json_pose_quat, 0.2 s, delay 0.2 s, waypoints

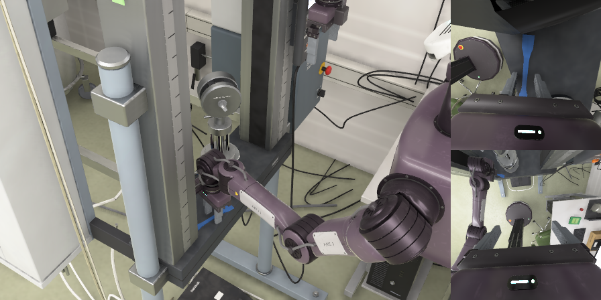R 410 -173 536, 0 0 -100, 0 -100 0, 110. L 596 39 12, 0 0 -100, 95 -32 0, 36. Camera -16 927 1287, 39 -61 -69, -84 -54 0
{"right": {"position": [0.410, -0.173, 0.536], "rotation": [0.001, -1.000, 0.000, 0.001], "gripper": 0.110}, "left": {"position": [0.596, 0.039, 0.012], "rotation": [0.000, 0.813, 0.582, -0.001], "gripper": 0.036}}

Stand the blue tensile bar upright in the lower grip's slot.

{"right": {"position": [0.410, -0.174, 0.537], "rotation": [0.000, -1.000, 0.000, 0.000]}, "left": {"position": [0.596, 0.039, 0.010], "rotation": [-0.001, 0.812, 0.584, 0.000], "gripper": 0.000}}
